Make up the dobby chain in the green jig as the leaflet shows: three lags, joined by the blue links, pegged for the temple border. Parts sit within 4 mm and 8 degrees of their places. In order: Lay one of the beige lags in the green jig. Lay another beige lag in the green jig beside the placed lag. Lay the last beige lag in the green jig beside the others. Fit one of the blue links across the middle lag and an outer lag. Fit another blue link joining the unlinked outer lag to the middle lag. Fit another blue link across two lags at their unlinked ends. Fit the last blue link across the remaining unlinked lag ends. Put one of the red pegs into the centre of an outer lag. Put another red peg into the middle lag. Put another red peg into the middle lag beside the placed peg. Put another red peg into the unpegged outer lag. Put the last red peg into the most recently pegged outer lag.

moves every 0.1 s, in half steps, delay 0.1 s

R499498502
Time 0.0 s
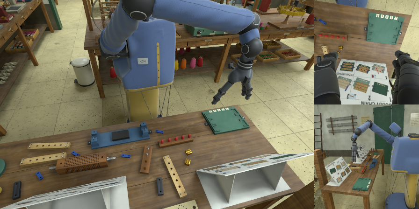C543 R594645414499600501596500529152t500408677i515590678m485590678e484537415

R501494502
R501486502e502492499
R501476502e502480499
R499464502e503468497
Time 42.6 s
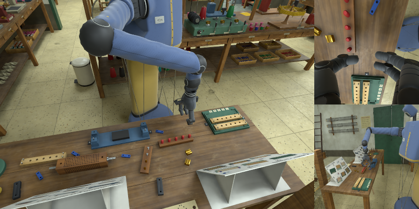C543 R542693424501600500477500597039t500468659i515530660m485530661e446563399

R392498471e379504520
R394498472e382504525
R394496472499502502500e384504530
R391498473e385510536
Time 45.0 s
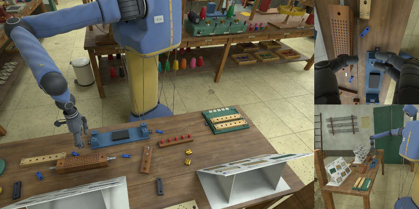C543 R403694385501600501478500598039t500468659i515530660m485530661e336585466

R392502471e485510529
R392506471e489504522
R394510472e494504513
R397514473e499502504
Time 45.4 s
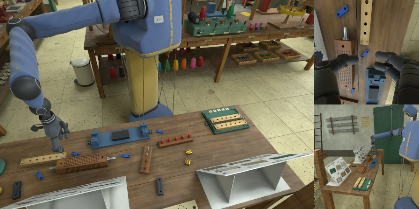C543 R379695379501600501479499598039t500468659i515530660m485530661e332587473

R400522472e501496496
R410528474e505496491
R428536482
R454532486
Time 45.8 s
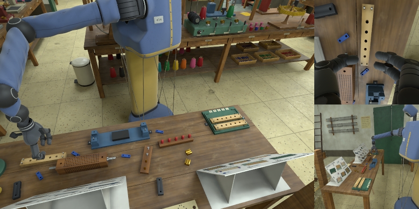C543 R358701373501600501479499598039t500468659i515530660m485530661e332588474

R476532495e509482478
R494520498e508480481
hold
hold
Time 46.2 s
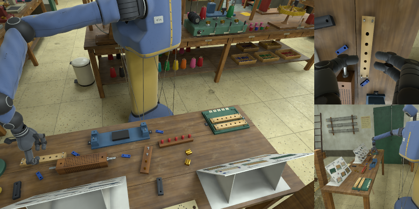C543 R351708371500600501479499598039t500468659i515530660m485530661e333585471

hold
hold
hold
hold
hold
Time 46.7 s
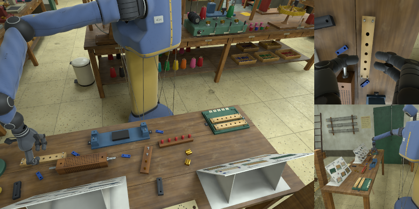C543 R351708371500600500479500598039t500468659i515530660m485530661e333585471

hold
R503510503e508488486
R505524504498502499500e510482480
R505534504
R503536503
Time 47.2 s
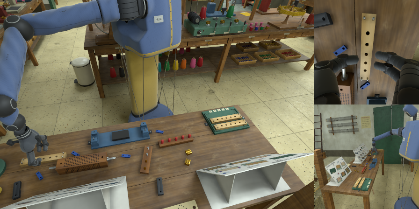C543 R352712371500600500480500598039t500468659i515530660m485530661e334583470

R501528502
R501518502
hold
hold
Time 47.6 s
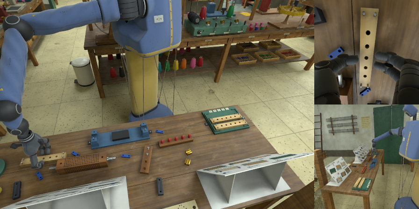C543 R352718371500600500480500598039t500468659i515530660m485530661e335582467

R499496502
hold
Rt500504500i500495500m500495500
Rt500505500
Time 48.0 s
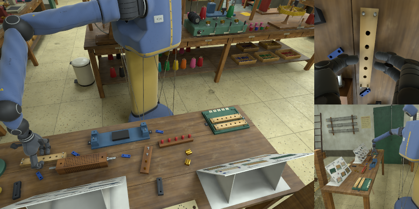C543 R352718371500600500480500598039t500469659i515530660m485530661e335582468

Ri500495500m500494500
Rt500503500i500494500m500494500
Rt500498500m500498500
R501496502t500499499i500499499m500499499
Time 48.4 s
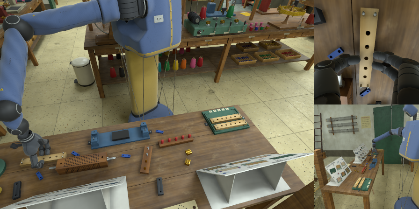C543 R352718371500600500480500598029t500473659i515524661m485524661e335582468

Rt500502498i500499498m500498498
hold
R501494502t500504499i500497499m500497499
R501484502m500496499
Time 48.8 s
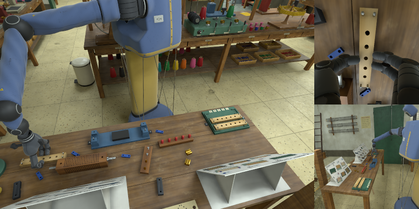C543 R352718371500600500480500598028t500472658i515523659m485523660e335582467

R501474504
R501462504t500505498i500496499m500495499
R501454504t500506498
R501458502i500495499
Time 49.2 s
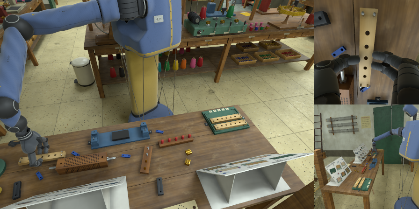C543 R352713371500600499480501598028t500472659i515523660m485523660e334582470

R501470502m500495498
hold
R501494502
hold
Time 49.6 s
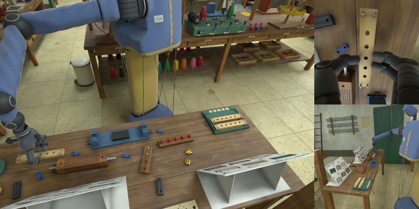C543 R352708371500600499480501598028t500472659i515523661m485523661e333582471

hold
hold
hold
R499494504
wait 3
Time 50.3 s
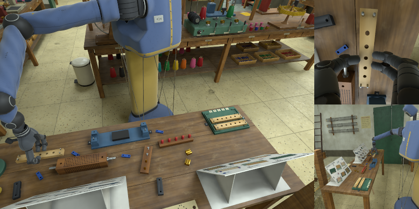C543 R352708371500600500480500598028t500472659i515523661m485523661e333582471

R507474504
R517454507
R537440515
R560438523
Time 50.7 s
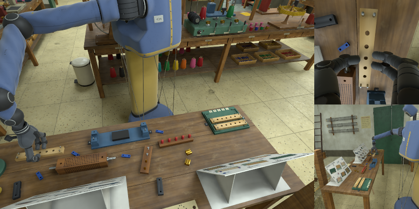C543 R354702372500600499480501598028t500472659i515522661m485523661e332582473

R579442528
R595452531502500501500
R603462533
R607470535
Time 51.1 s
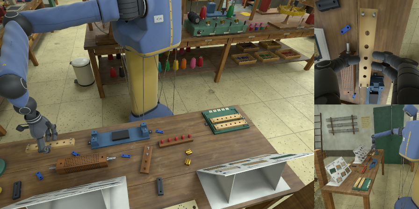C543 R371691377500600499480501598027t500472659i515522661m485523661e331581475

R607478535e511498478
R608482535e514502473
R610484536e518502468
R609484533e522494463
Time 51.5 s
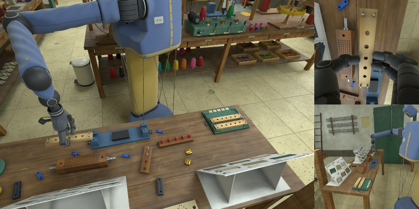C543 R394687384499600499480501598027t500472659i515522661m485523661e333580471

R608490535e525494458
R610490536
R610490536501498498500
R610492536
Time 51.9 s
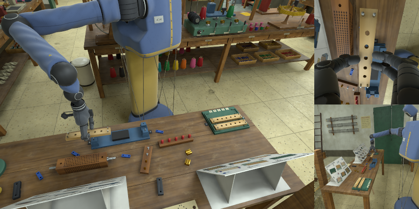C543 R416686391499600499480501598027t500472659i515522661m485523661e338579463

R610492538
R610492538
R608492537
R610494536
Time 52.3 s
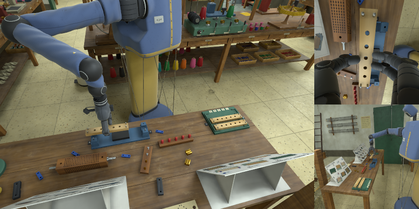C543 R439685398499600499480501598027t500472659i515522661m485523661e347577450

R608494535e560490433
R608494537
R608494537
R608496537
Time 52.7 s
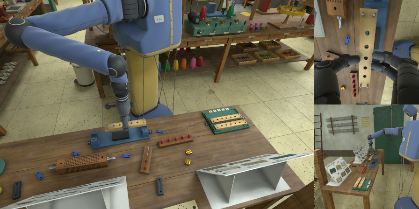C543 R462684405499600499479501598027t500472659i515522661m485523661e361575436

R607496539502498499500
R609498540t500507496i500496498
R607498539
R607498539
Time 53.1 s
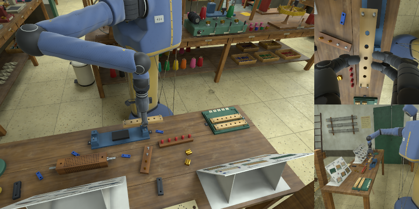C543 R485685412499600500479500598027t500472659i515523661m485523661e380576421

R607498541
R605500538
R607500539
R605500538
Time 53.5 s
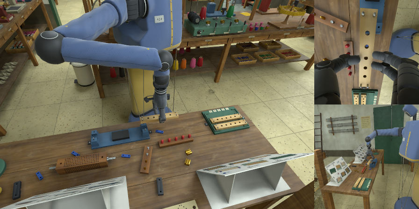C543 R508685420499600500479500598028t500473659i515523661m485523661e402577409

R605502540
R605502540499498498500
R607502541
R607502541
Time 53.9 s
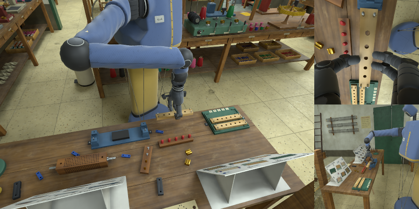C543 R530686428500600500478500598028t500473659i515523661m485523661e427580401

R607504541
R607506541
R607506541
R605504540
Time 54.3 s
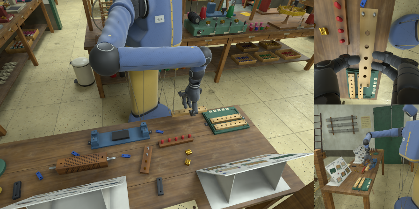C543 R553688436500600500478500598028t500473659i515523661m485523661e453583398

R603506540
R604508542501498498500
R604510542
R603512540
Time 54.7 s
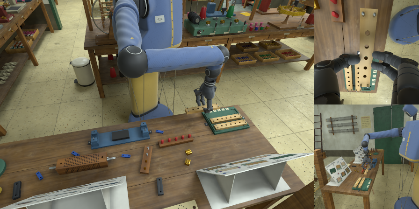C543 R575690444500600500477500597028t500473659i515523661m485523661e477586400

R603518540
R601522539
R599526539e619408534
R595532537
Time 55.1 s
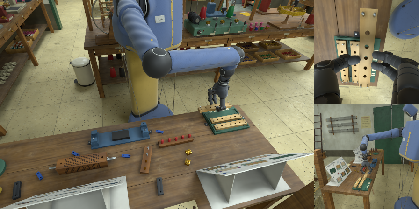C543 R597695452500600501477499597028t500473659i515523661m485523661e500590406

R587536531e611414542
R563544526
R534540512
R511532505
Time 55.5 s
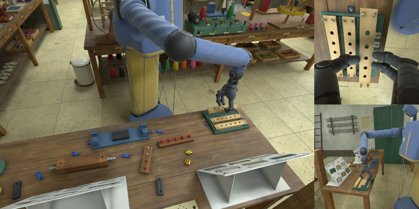C543 R612705458499600500477500597028t500473659i515523661m485523661e522576415

R502516501
hold
R501498502
hold
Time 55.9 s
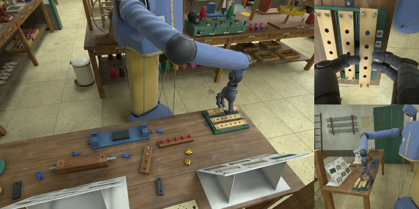C543 R613708458500600500477500597028t500473659i515523661m485523661e523580415

hold
hold
hold
R498498501
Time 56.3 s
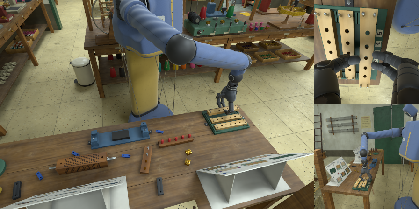C543 R613708458500600500477500597028t500473659i515523661m485523661e523580415

hold
hold
hold
R501506502
R501516502499500502500
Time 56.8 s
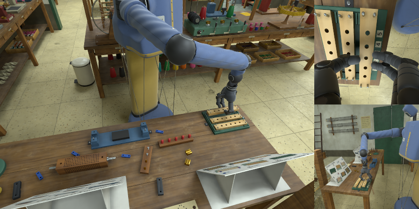C543 R613708458500600500477500597028t500473659i515523661m485523661e523580415

R501520502
R502518501
R499518502
R499514502
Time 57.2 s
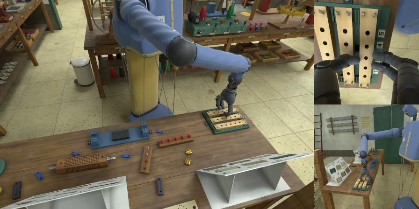C543 R613713458499600500477500597028t500473659i515523661m485523661e524583416

R499506502
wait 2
R499502502t500503498i500498499m500498499
Rt500501500i500499500m500499500
Rt500498500i500502500m500502500
Rt500497500i500503500m500503500
Rt500496500i500504500m500504500
